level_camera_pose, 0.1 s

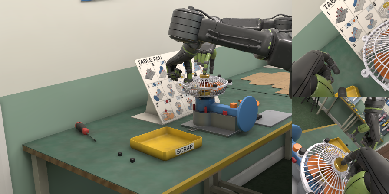R 239 341 1690, -8 98 -16, -41 -18 -89, 55, tips 15 -1 124, 15 94 125, 7 44 74, -10 40 66, -21 40 59. L 115 350 1538, 0 100 1, 72 0 -70, 16, tips 17 -26 106, 17 -70 108, 7 -43 73, -10 -41 64, -22 -40 58. Base. Camera 557, -1 25 97, 100 5 0
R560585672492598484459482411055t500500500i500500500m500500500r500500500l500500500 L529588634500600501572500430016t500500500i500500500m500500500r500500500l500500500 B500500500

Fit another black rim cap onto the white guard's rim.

R560588673495599487459486410040i501487501m500500499r500501499 L520592628501600501572500431022t500505501i499497500r500500502l500500501
